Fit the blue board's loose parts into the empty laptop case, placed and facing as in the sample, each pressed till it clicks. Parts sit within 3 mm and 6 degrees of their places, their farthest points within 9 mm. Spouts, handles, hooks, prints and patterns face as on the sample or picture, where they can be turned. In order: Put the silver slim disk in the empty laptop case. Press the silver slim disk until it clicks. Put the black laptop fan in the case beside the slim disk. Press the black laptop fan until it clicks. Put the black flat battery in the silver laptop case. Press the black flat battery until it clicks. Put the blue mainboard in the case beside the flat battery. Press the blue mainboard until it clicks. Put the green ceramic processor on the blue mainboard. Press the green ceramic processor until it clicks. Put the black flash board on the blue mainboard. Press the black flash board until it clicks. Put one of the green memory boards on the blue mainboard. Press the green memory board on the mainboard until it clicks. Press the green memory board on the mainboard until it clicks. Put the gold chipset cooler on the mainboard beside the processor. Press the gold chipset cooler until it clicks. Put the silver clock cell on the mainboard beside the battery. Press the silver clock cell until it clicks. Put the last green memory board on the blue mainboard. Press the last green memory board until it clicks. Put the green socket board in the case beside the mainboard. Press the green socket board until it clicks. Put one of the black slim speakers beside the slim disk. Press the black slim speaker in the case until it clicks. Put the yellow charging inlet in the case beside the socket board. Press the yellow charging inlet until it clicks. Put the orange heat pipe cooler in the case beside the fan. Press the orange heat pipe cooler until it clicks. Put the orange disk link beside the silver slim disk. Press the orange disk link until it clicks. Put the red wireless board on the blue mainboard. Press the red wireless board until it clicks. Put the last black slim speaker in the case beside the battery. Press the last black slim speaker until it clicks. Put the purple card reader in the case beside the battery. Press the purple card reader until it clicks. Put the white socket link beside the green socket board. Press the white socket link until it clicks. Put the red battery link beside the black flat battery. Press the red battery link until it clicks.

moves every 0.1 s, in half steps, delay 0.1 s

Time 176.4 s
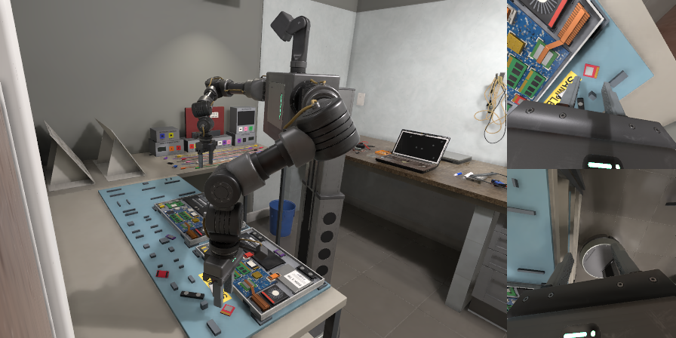C518 R445621616500600500551500586070e451523669 L490631392500600500462500408040e540525392

hold
L502506504
L505514504
L505530504
L505542502500498500500
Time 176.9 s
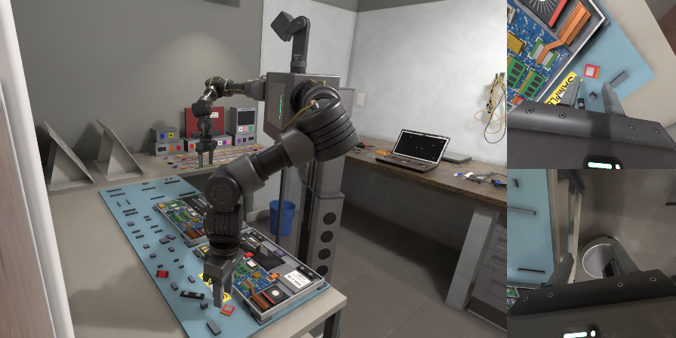C518 R445621616500600500551500586070e451523669 L491632392500600500462500408040e540526392

L503538501
L500524500
L500510500
hold
